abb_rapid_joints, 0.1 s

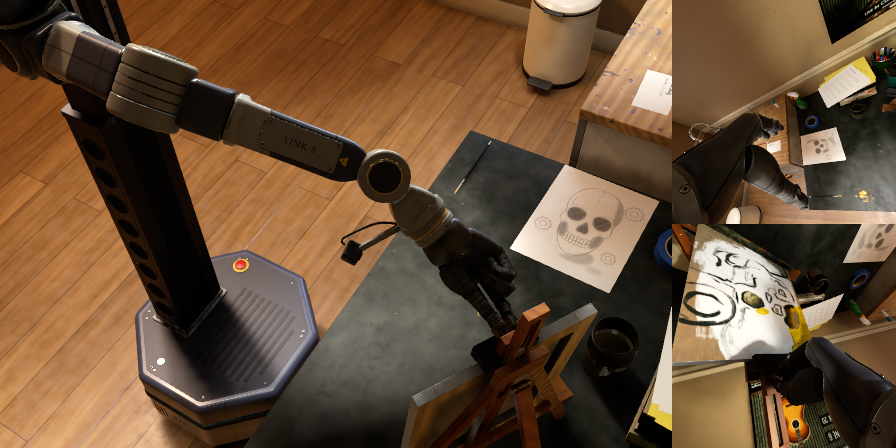R joints 7 98 -138 37 88 -25 -77, 831 -211 1223, 86 -50 -11, 22 55 -80, 0, tips 16 41 124, 23 53 126, 6 51 125, -10 42 56, -22 42 51. L joints 39 92 -51 80 52 -104 43, 588 269 1383, 0 0 -100, -95 -31 0, 96, tips 15 12 123, 21 -106 124, 4 -106 125, -13 -107 122, -28 -104 102. Torso joints 784. Camera 982 -723 2067, -38 50 -78, 84 53 -7
T_ROB_R: MoveAbsJ [7.3,97.9,-137.9,36.8,87.8,-25.1,-76.7], vmax, fine, tool0;
T_ROB_R: g_MoveTo 0.0;
T_ROB_R: Set_thumb [16.2,40.5,123.7];
T_ROB_R: Set_index [23.3,53.5,125.7];
T_ROB_R: Set_middle [5.9,51.4,125.3];
T_ROB_R: Set_ring [-9.7,42.3,55.9];
T_ROB_R: Set_little [-22.1,42.2,50.9];
T_ROB_L: MoveAbsJ [38.7,91.8,-50.8,79.8,52.1,-104.4,42.9], vmax, fine, tool0;
T_ROB_L: g_MoveTo 96.0;
T_ROB_L: Set_thumb [15.0,12.0,123.1];
T_ROB_L: Set_index [21.1,-105.6,124.2];
T_ROB_L: Set_middle [4.0,-106.2,125.3];
T_ROB_L: Set_ring [-12.6,-106.9,121.5];
T_ROB_L: Set_little [-28.2,-104.3,102.2];
Set_torso [784.4];

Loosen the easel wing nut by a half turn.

T_ROB_R: MoveAbsJ [3.5,93.6,-128.1,27.6,85.5,-39.9,-99.5], vmax, fine, tool0;
T_ROB_R: Set_thumb [17.1,68.5,109.7];
T_ROB_R: Set_index [20.1,37.5,117.7];
T_ROB_R: Set_middle [4.9,38.4,117.3];
T_ROB_R: Set_ring [-10.7,43.3,56.0];
T_ROB_R: Set_little [-21.8,42.2,50.7];
T_ROB_L: MoveAbsJ [38.6,91.9,-50.8,79.6,52.1,-104.4,42.8], vmax, fine, tool0;
